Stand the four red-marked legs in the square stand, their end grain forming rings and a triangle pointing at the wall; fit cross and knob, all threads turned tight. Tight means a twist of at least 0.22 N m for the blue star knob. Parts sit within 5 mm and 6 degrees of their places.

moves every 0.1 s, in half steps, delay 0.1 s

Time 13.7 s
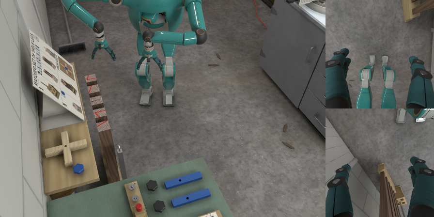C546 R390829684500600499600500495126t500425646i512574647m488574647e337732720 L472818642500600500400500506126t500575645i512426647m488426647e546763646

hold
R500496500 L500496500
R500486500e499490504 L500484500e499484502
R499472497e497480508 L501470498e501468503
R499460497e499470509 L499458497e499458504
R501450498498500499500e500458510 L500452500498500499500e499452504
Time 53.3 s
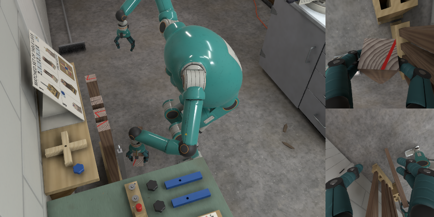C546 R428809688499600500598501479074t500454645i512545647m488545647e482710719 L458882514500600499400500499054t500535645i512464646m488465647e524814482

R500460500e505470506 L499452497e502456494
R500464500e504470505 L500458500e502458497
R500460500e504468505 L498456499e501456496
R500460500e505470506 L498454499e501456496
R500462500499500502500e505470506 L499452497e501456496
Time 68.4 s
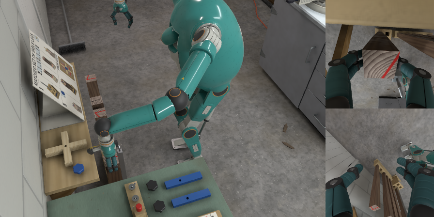C546 R429764683500600500596500472074t500454645i512545647m488545647e484685729 L439789444500600500468500595056t500537646i512464647m488464647e509716467

R511494435502528501500 L502494501t500503500i500496500m500497500
R513494431502532501500 L500478500t500508500i500491500m500491500
R514494430500532500500 L500454500i500493500
R514494430500530500500 L506424502m500495500
R514494430500530500500 L511404505500498500500
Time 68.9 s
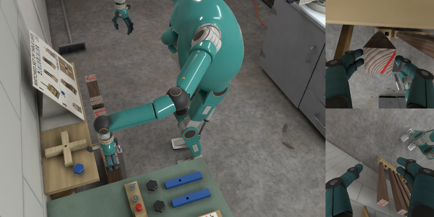C546 R432763665500600500585500447074t500454645i512545647m488545647e474697726 L439784444500600500468500595072t500545646i512456647m488456647e510713466

R514494430500532500500e450534463 L523396513500494500500
R512496429500532500500 L535400524500490500500
R512494429500532500500 L551420542501478498500
R514494430500532500500 L563440560503464499500
R514494430499530502500 L571454570503458499500
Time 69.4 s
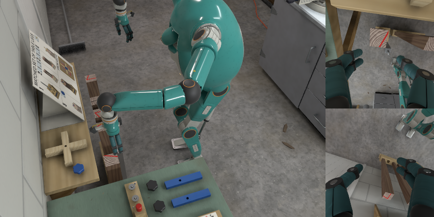C546 R436762645500600500566500425074t500454645i512545647m488545647e460707715 L447758449500600499459501591075t500547645i512455647m488455647e521700461

R515494428499530502500 L573458574503456499500
R514496430500530500500 L570460575503456499500
R512496433500530500500 L572460576501456498500
R509496444500526500500e468500447 L570462572503458499500
R510496454500522500500e475484459 L566464567503460499500
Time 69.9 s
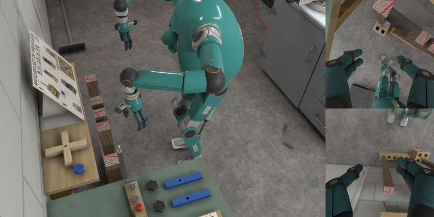C546 R439760626500600500542500409074t500454645i512545647m488545647e447715698 L467746469500600499426501567075t500547645i512455647m488455647e542684460

R507496468499514502500e483488472 L550472551503468499500
R505498479500508500500 L534482535503478499500
R501500488500506500500 L515492517
L504496505
hold
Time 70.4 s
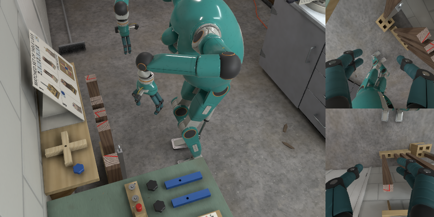C546 R440760617500600500529500404074t500454645i512545647m488545647e443713690 L480740481500600499412500547075t500547645i512455647m488455647e552673465

hold
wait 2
L498500499
hold
L498500499
hold
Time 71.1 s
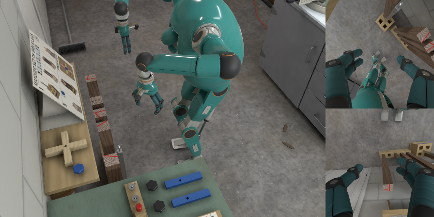C546 R440760617500600500529500404074t500454645i512545647m488545647e443713691 L480740481500600500412500547075t500547645i512455647m488455647e552673465

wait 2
B500501500
B501504500
B503508500
L499502497 B505512501
B506515501
B507519501
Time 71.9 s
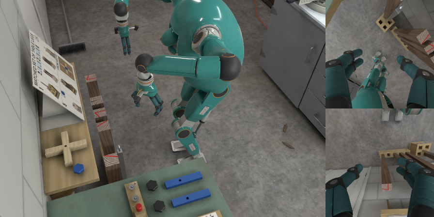C546 R440760614500600500529500404074t500454645i512545647m488545647e442713687 L479740478500600500412500547075t500547645i512455647m488455647e552673461

L500500500 B509523501
B510526502
B511528502
B512531502
B513533502
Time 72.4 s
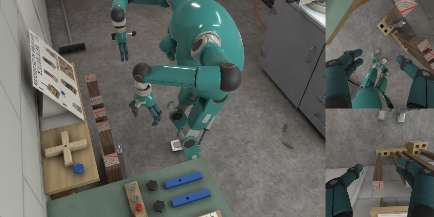C546 R438760600500600500530500405074t500454645i512545647m488545647e440713673 L478740463500600500411500546075t500547645i512455647m488455647e550673447

B513535502
B514536502
B514537502
B514537502
B515538503
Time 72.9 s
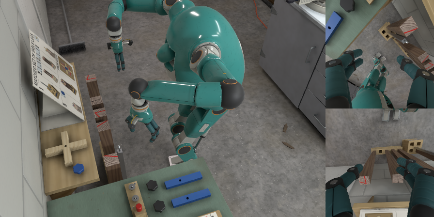C546 R435760578500600500530500405074t500454645i512545647m488545647e436713651 L476740442500600500411500546075t500547645i512455647m488455647e549673427

B515537503
B514536502
B513535502
B513534502
B512532502
